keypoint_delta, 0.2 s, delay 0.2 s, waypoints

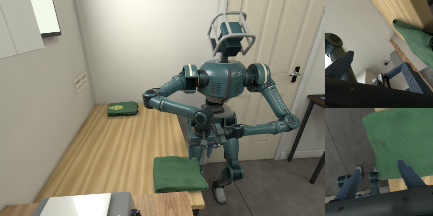R 162 556 632, -1 100 0, -99 -1 -11, 75. L 191 543 754, -97 1 -22, 19 57 -80, 100. Base. Camera 1458, -1 44 90, 100 2 0

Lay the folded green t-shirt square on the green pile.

R500501500 L498521498530527478507476419 B500500501
